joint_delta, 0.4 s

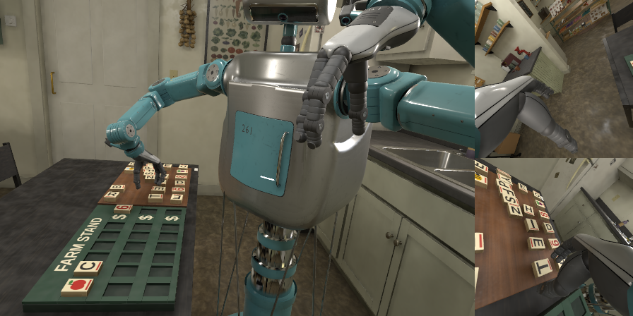R joints 22 78 -46 114 83 -100 -151, 222 -425 832, 0 0 -100, -100 -8 0, 60, tips 15 10 124, 21 84 125, 4 84 125. L joints 68 73 -18 131 83 -105 46, 387 339 1183, 0 0 -100, -100 0 0, 96, tips 15 12 123, 21 -106 124, 4 -106 125. Torso joints 319. Base. Camera 709 509 1234, -68 -69 -27, -73 68 9

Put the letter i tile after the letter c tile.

R419626445585382606330501t500500500i500500500m500500500 L501499499500500499500500 B500500500
